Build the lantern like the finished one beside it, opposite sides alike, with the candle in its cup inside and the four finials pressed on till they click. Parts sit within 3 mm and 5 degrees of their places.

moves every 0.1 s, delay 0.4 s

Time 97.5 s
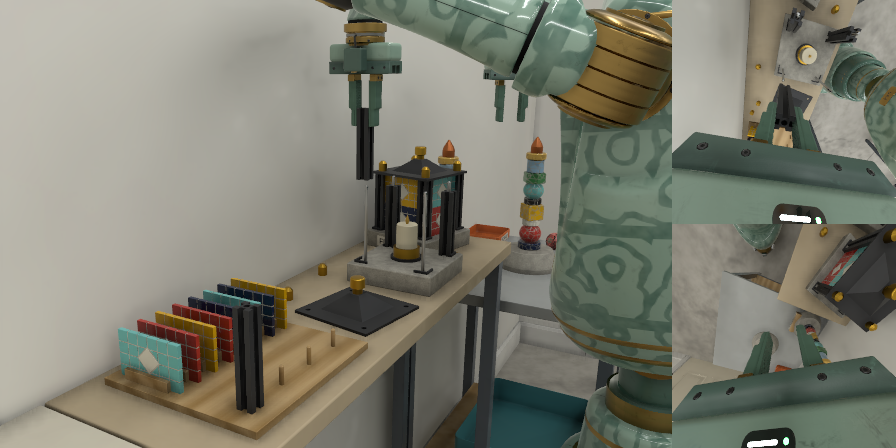C514 R588526579500600500400500491035e658485589 L511520515501600499587499450021e502469443

hold
hold
hold
hold
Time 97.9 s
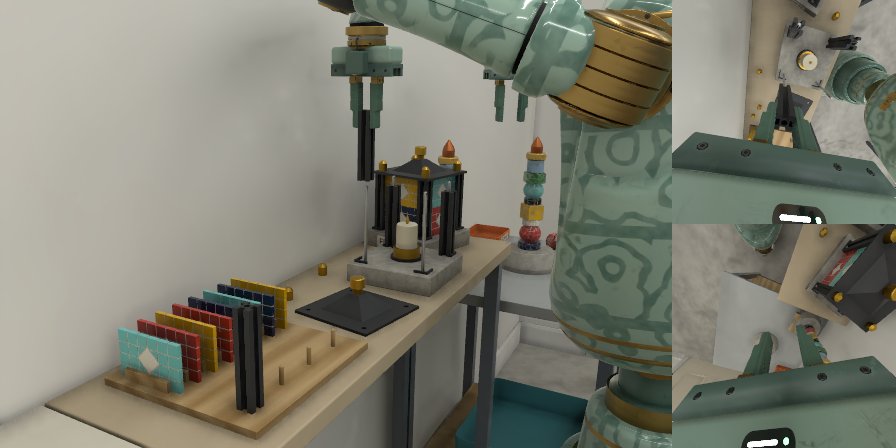C514 R588525578500600500400500491035e658485589 L511521516500600500587500451021e502470445

L501503500
L502508500
L501513499
L500517499
L501525499
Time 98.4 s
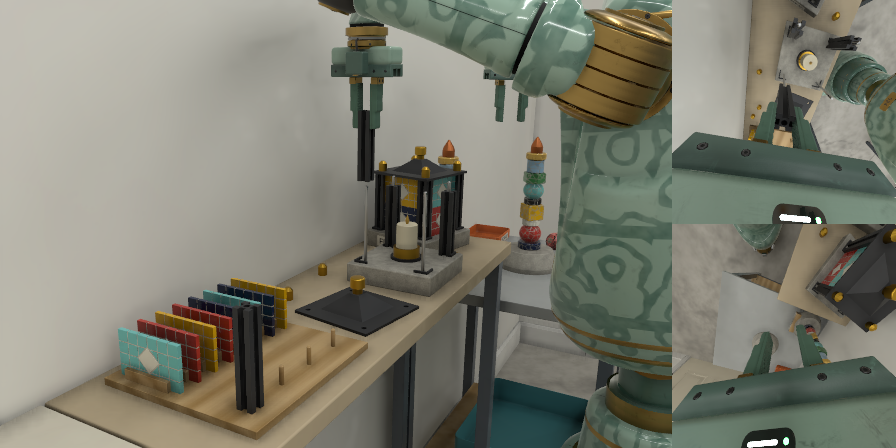C514 R588526578500600500400500491035e658485589 L511521517500600500587500451021e502470445

L501534500
L501539499
L501540499
L501539499
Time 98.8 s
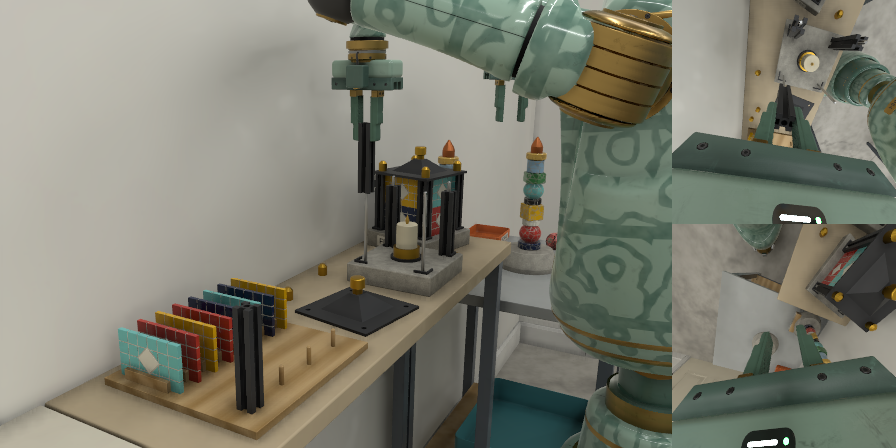C514 R588526578500600500400500491035e658485589 L511528517500600500587500451021e501473445

L501536499
L501529499
L501521499
L501514499
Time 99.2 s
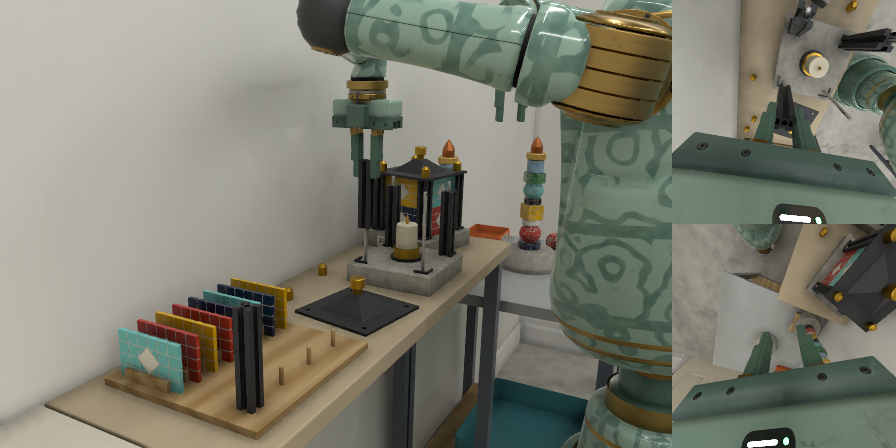C514 R588526578500600500400500491035e658485589 L511544517500600500587500451021e499482445

L501510499
L501506499
hold
hold
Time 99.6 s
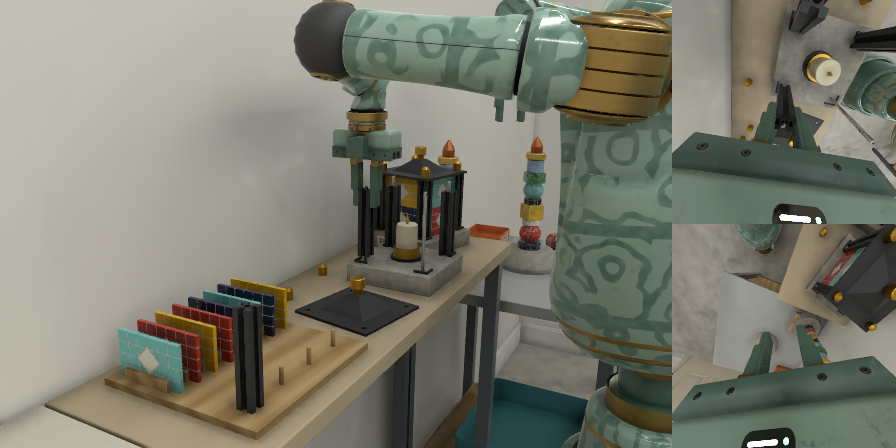C514 R588526578500600500400500491035e658485589 L511555517500600500587500451021e498489446

L502500499500501500516
hold
hold
L500499500
L499495500
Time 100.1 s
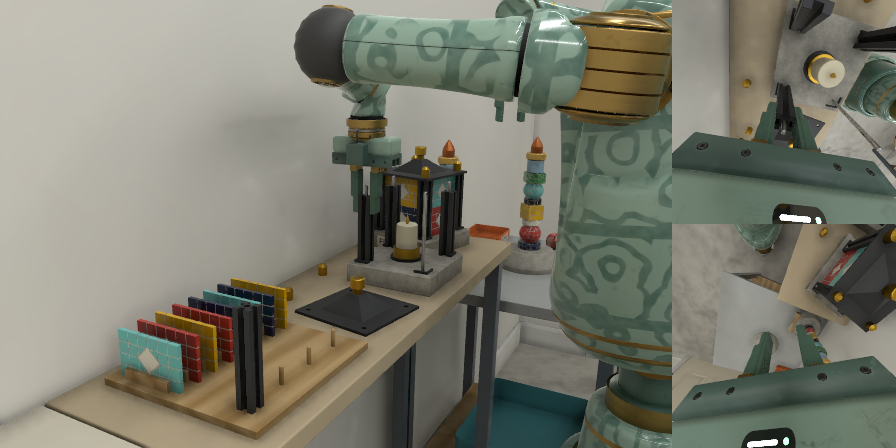C514 R588526578500600500400500491035e658485589 L511558517500600500587500451021e498491446

L499487500
L499476498
L499466495
L495467483
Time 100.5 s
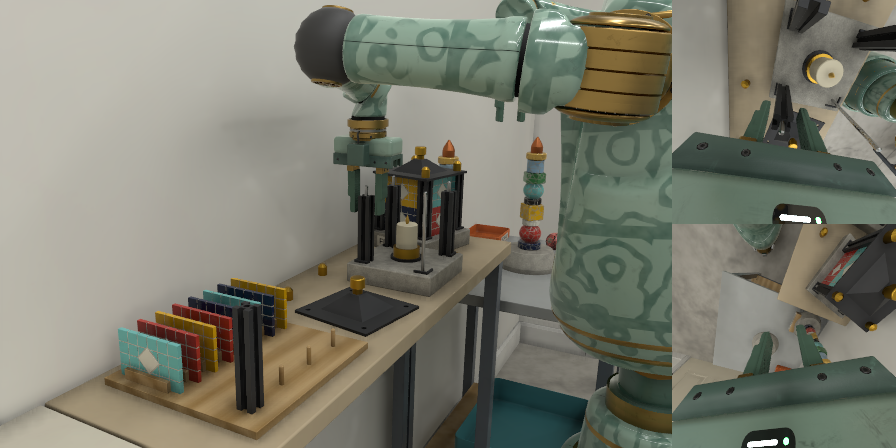C514 R588526578500600500400500491035e658485589 L512558517500600500587500450037e498491446

L489480465
L484494451
L482501445
L482503445
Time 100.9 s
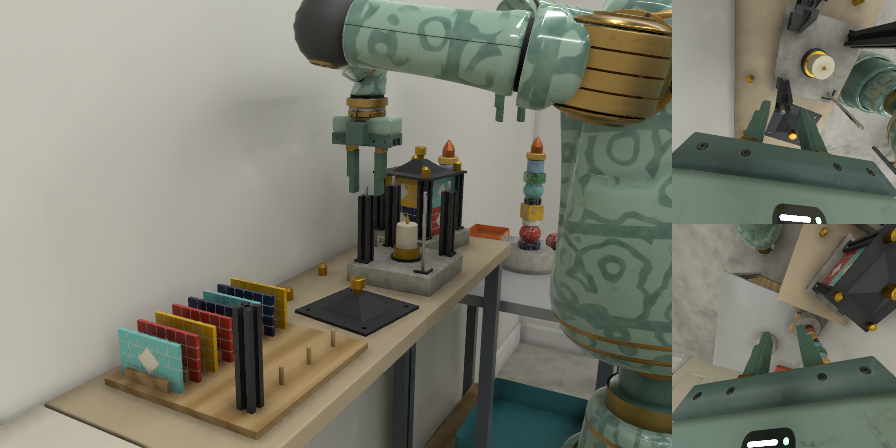C514 R588526578500600500400500491035e658485589 L511547515500600501586500450037e498485445

L483503445
L483504445
L482504445
L482504445
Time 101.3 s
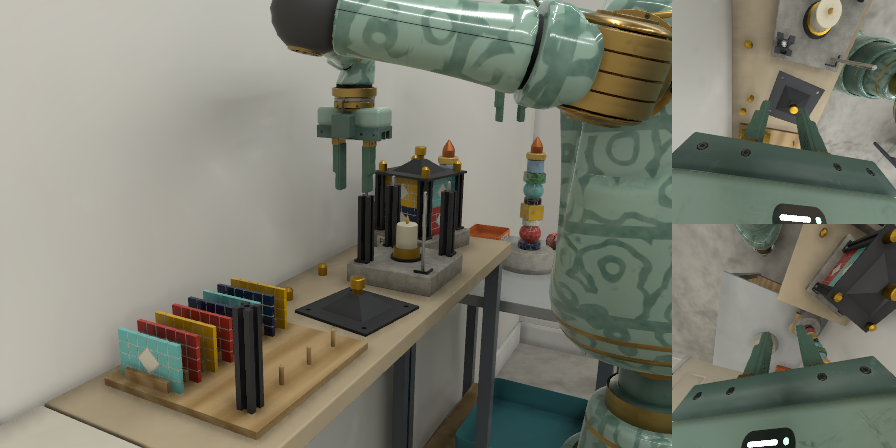C514 R588526578500600500400500491035e658485589 L505544495500600501587501450037e493482427

L482504444
L483504445
L482503445
L482503444
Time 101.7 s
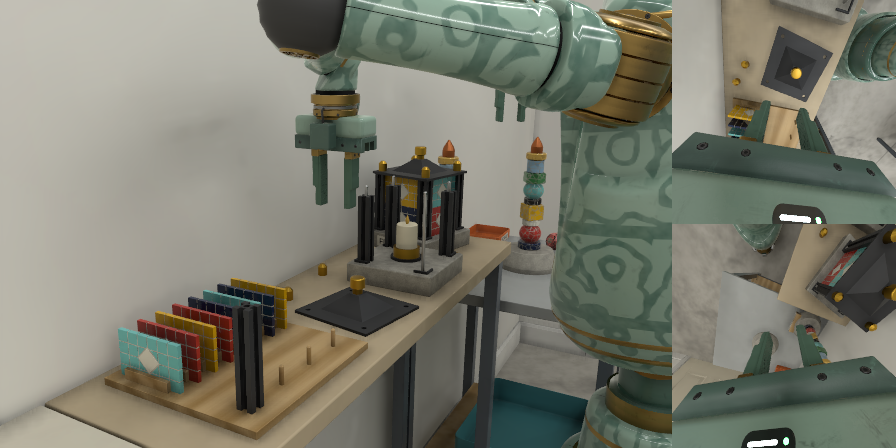C514 R588526578500600500400500491035e659485589 L497546473500600501587501450037e493483404

L482504444
L482504445
L481504445
L481504444
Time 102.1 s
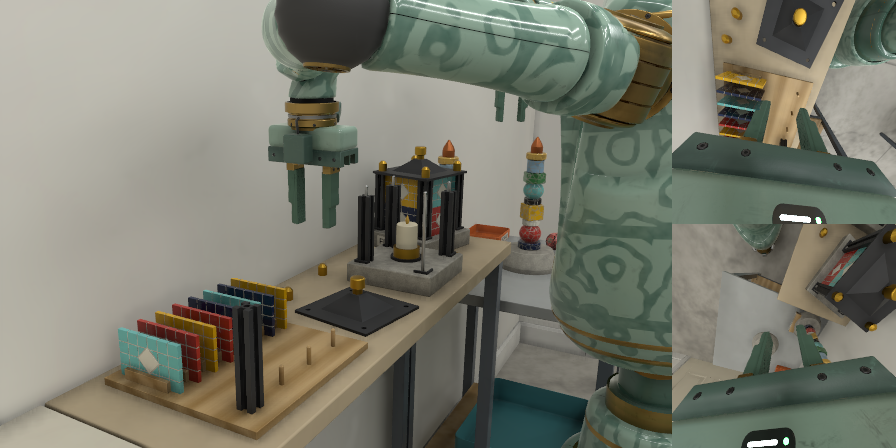C514 R588526578500600500400500491035e659485589 L490547450500600501587501450037e499486381

L482504444
L483504447
L484505453
L488507464
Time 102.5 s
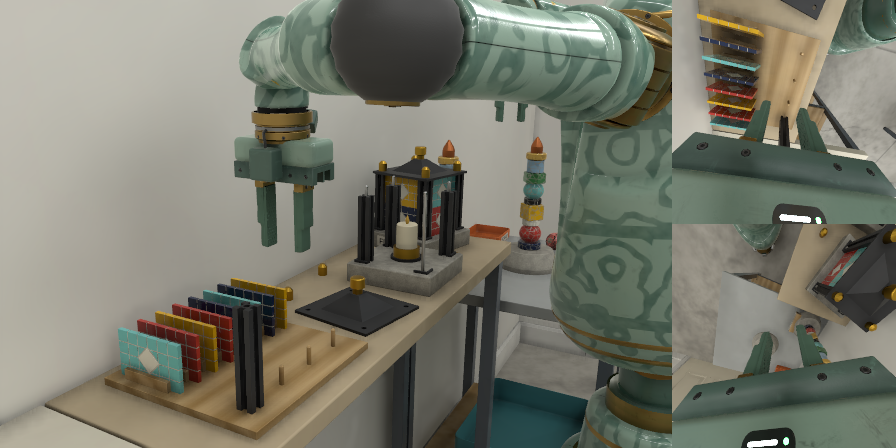C514 R588525578500600500400500491035e659485589 L483549428500600501587501450037e511492363

L493510480
L498509492
hold
hold
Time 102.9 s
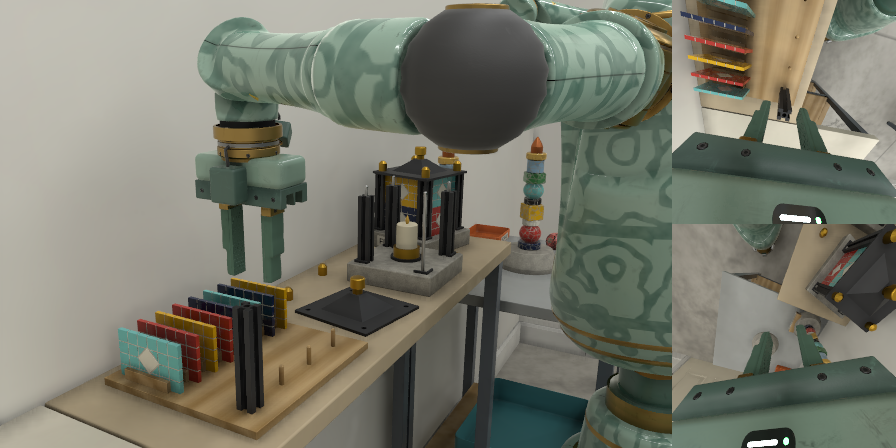C514 R588525578500600500400500491035e659485589 L477551407500600501587500450037e522498352

hold
hold
hold
hold
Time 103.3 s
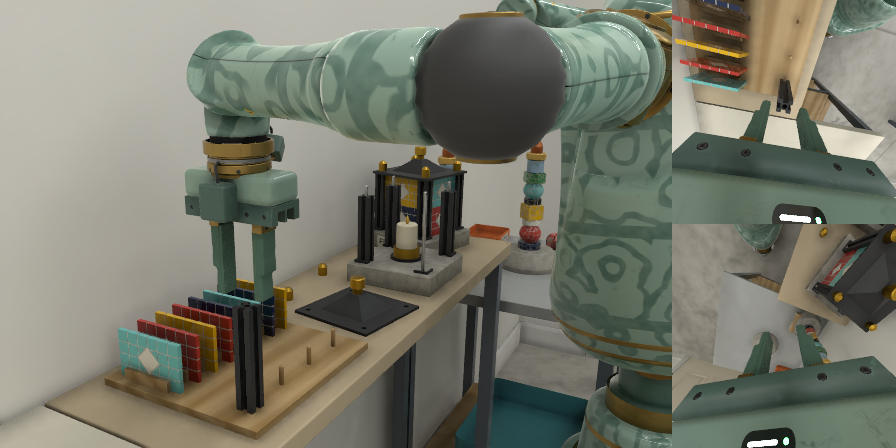C514 R588525578500600500400500491035e658485589 L476554404500600500587500450037e524499350

hold
L500506500500499500500
L501512499
L501517499
L501519499
L501518500
L501514500
L500508500
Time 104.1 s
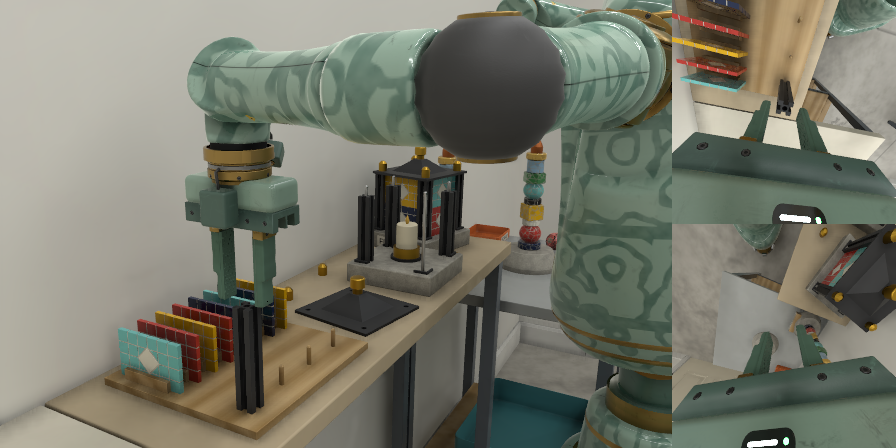C514 R588525578500600500400500491035e658485589 L475556404500600500587500451037e524499350

hold
hold
hold
L500499500500500500462
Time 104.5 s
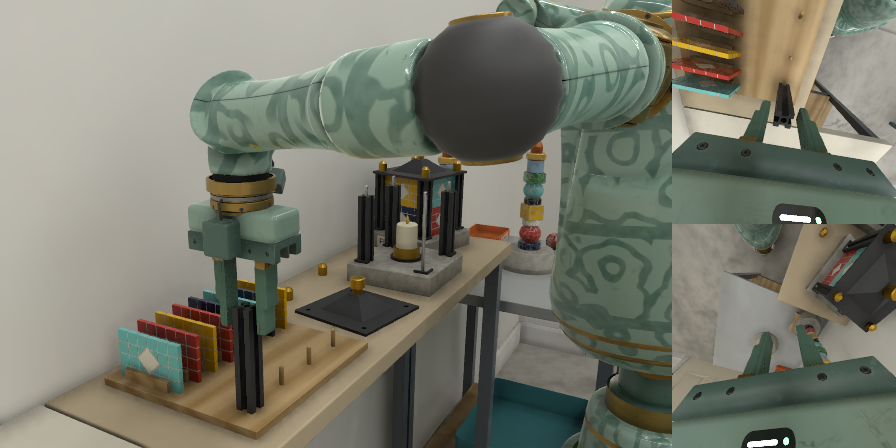C514 R588525578500600500400500491035e658485589 L476563404500600500587500451037e524500350

hold
hold
hold
L501496500
L500488500
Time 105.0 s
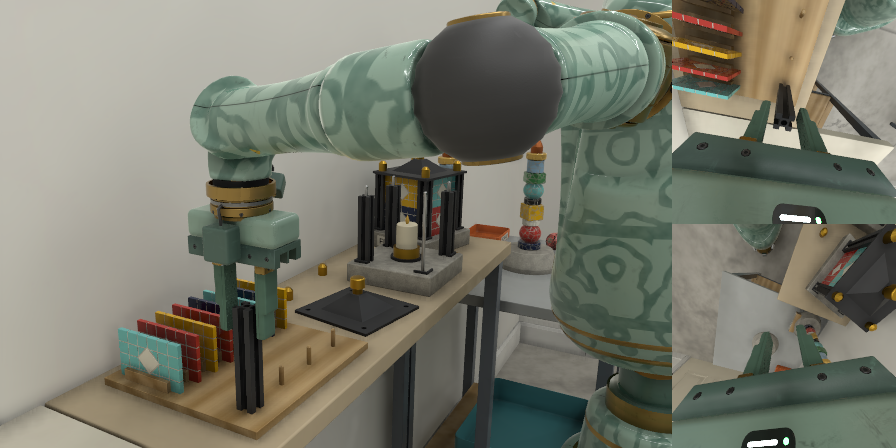C514 R588525578500600500400500491035e658485589 L476564404500600500587500451026e524500350

L500477500
L501466501
L504460506
L508459514
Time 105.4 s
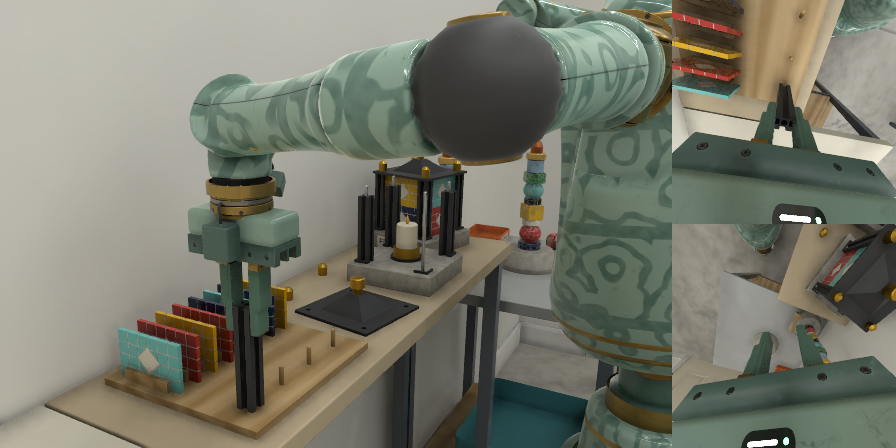C514 R588525578500600500400500491035e658485589 L476563404500600500587500451021e524500350

L514465524
L521472535
L526480542
Re500500499 L528485545500500500500e479483520
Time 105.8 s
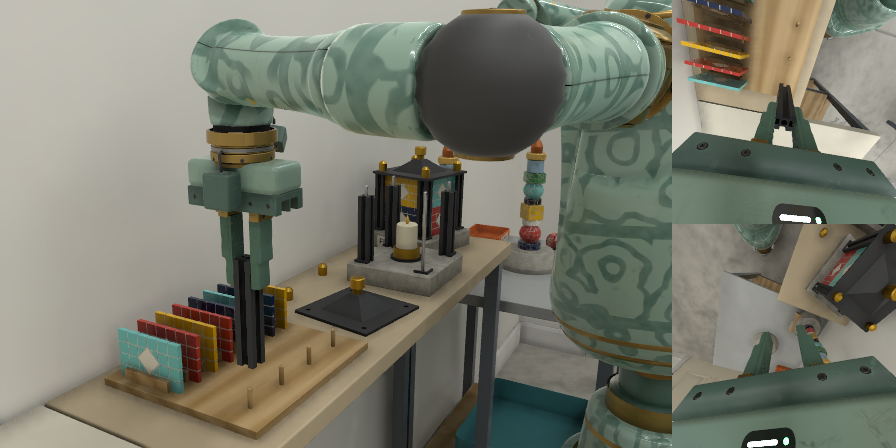C514 R588525578500600500400500491035e658485589 L477549405500600500587500451021e524499350

L529488546e477481525
L528489546e477478528
L529490546
L529489546
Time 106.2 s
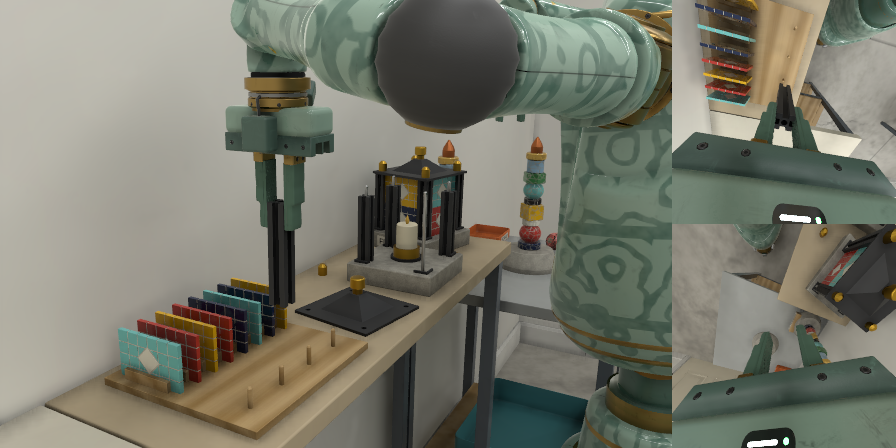C514 R588525578500600500400500491035e658485589 L486538420500600500587500451021e518495355

L529489546
L529489547
L529489547
L529489547
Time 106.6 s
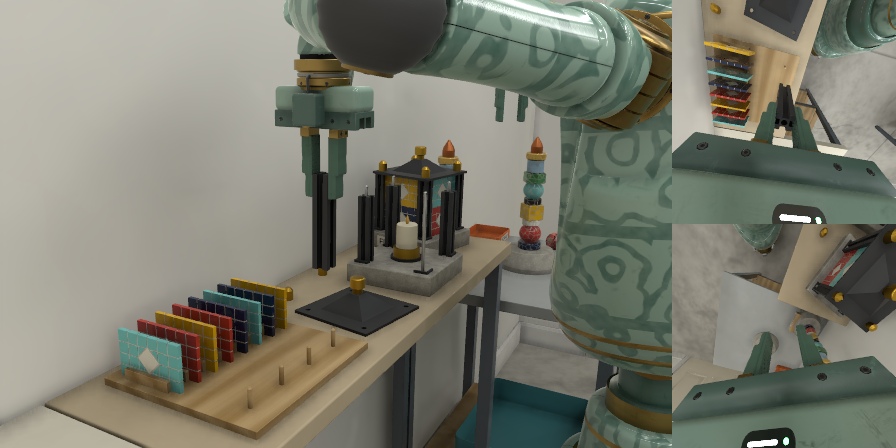C514 R588526578500600500400500491035e658485589 L497534439499600499587500451021e508486366

L529489547
L529489547
L528489547
L529489547
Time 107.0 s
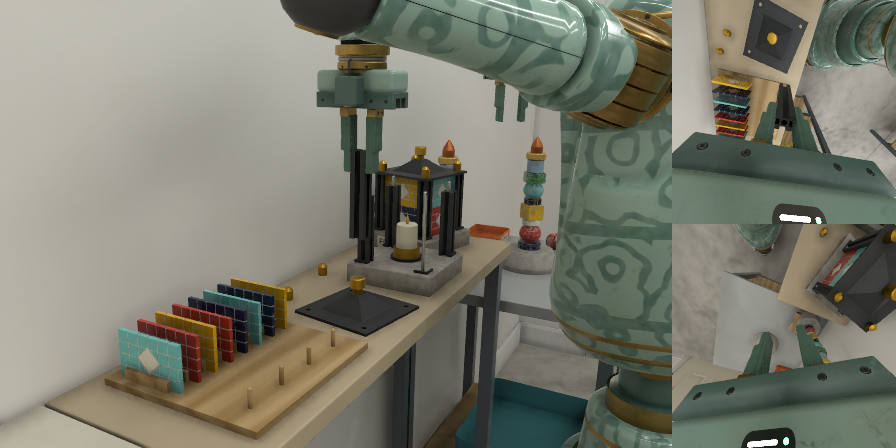C514 R588525578500600500400500491035e658485589 L509529459499600499587500451021e499479385

L528489547
L528489547
L527489544
L524491539
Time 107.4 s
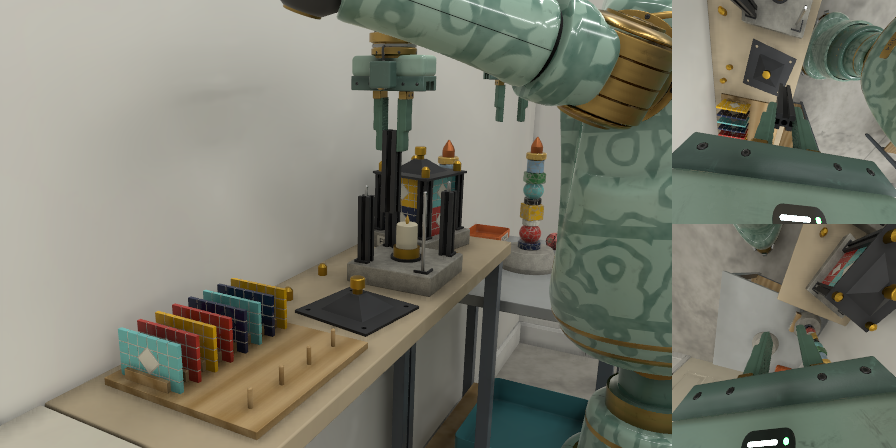C514 R588526578500600500400500491035e658485589 L520525478499600499587500451021e495473408

L518495530
L510502517
L504504507
L501503502
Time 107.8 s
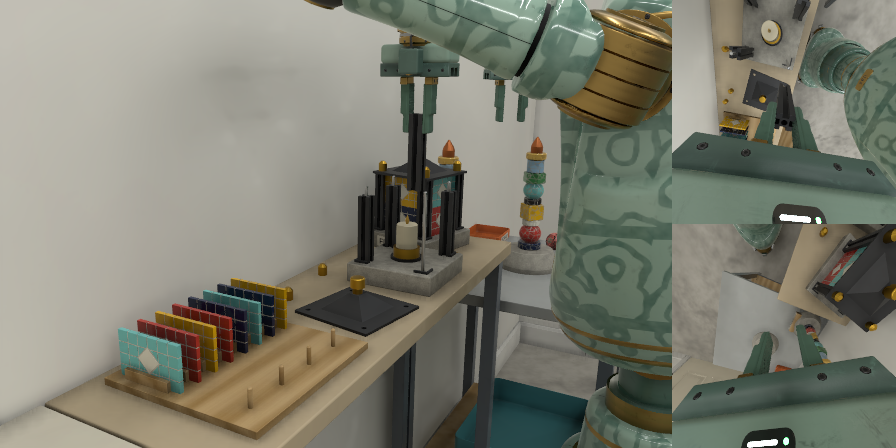C514 R588526578500600500400500491035e658485589 L532520496499600499587500451021e498469430

hold
hold
hold
hold
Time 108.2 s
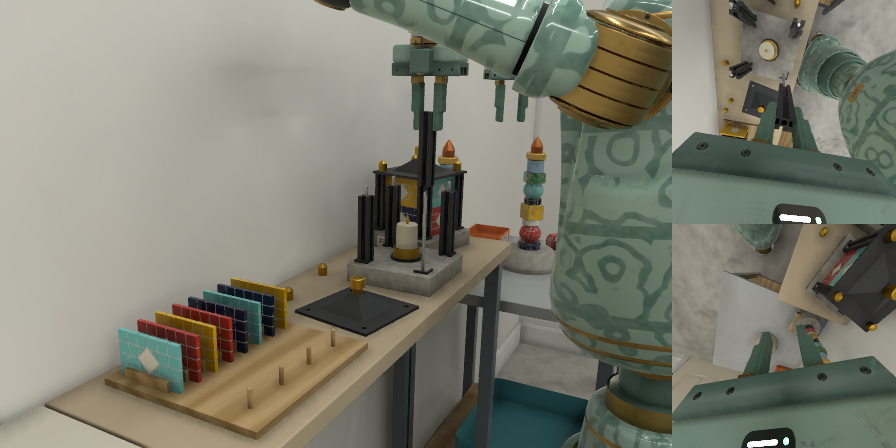C514 R588526578500600500400500491035e658485589 L535521503500600500587500451021e501469440

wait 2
L500504499
L500509499
L500513499
L501516499
